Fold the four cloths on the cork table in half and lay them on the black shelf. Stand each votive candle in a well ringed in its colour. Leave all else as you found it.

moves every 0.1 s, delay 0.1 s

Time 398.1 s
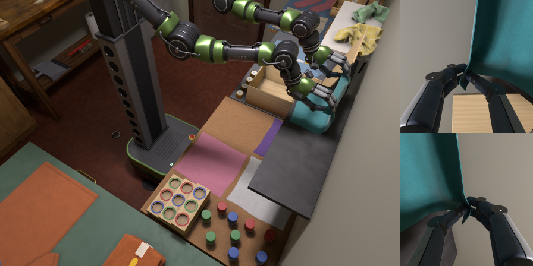C554 R608670402581532451527405484000t500498645i512508647m488508647e490642453 L632670444581532451473595516000t500503645i512493647m488493647e532642524

R515517492501500501500 L515516490501500501500
R513514493501500501500 L513514492
R511511494 L511512493501500501500
hold
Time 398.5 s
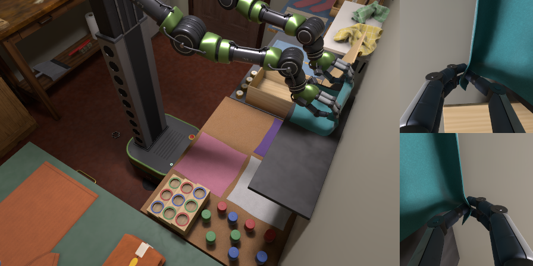C554 R611675400581533452529406483000t500498645i512508647m488508647e494636451 L636675441581533452472594517000t500503645i512493647m488493647e536636521

hold
hold
hold
R503505499501500501500 L503504498
R501506500501500502500 L501506499501500501500
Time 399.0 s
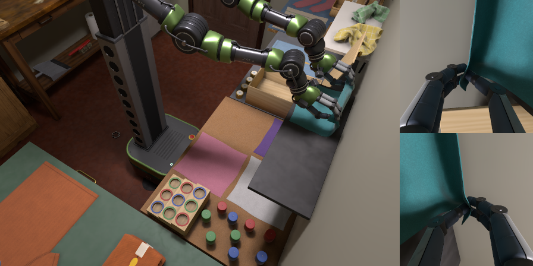C554 R612676399581534452529406483000t500498645i512508647m488508647e495634450 L637676441581534452471594517000t500503645i512493647m488493647e537633520

R498508503502500503500 L497508501502500503500
R495509505502500504500 L494509503503500504500
R491511507503500505500 L491511505503500505500
R488512508503500505500 L489512507503500505500
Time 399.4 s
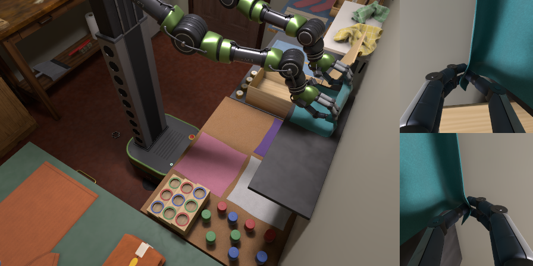C554 R611677401580537452531407481000t500498645i512508647m488508647e494636451 L636677442580536452469593519000t500503645i512493647m488493647e536635520

R487512509503500506500 L488512508503500505500
R486513509503500506500 L487512509503500506500
R487512509504500506500 L487512508504500506500
R486513509504500506500t500523485 L486512508504500506500
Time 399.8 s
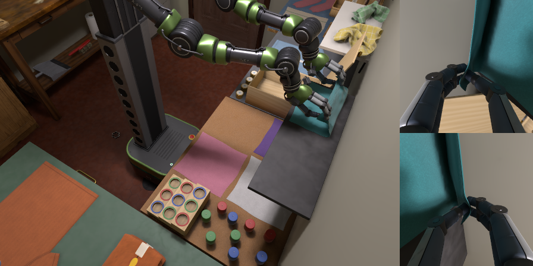C554 R605680404578543454537410478000t500498645i512508647m488508647e491641453 L631680445578543454464591522000t500503645i512493647m488493647e533640523

R486512509504500506500 L486512508504500506500
R486512509503500506500 L486512509504500506500
R486511509503500506500 L486512509504500506500
R486512509504500506500 L486511509504500506500
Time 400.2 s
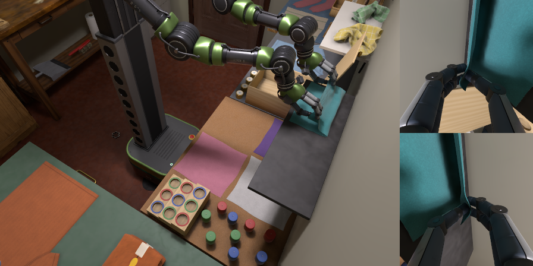C554 R600683407575550456543413474000t500498645i512508647m488508647e488645454 L625683449575550456457587526000t500503645i512493647m488493647e531644525

R486511509504500506500 L486512508503500506500
R486511509504500506500 L487511508503500506500
R487511509503500506500 L488511508503500506500
R489510508503500505500 L489509507503500505500
